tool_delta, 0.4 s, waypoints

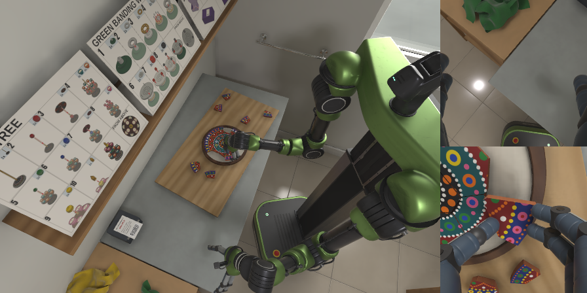R 62 1285 719, 0 100 -1, 62 -1 -78, 31, tips 0 -24 145, 12 27 147, -12 21 147. L -14 1042 113, -56 82 -13, -22 0 98, 126, tips 0 75 145, 12 -74 147, -12 -74 147. Base. Camera 1357, 0 86 51, 100 0 0

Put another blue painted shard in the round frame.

R501500505500500500485t500509497i500493498m500493497 L500500500500500500500 B500500500
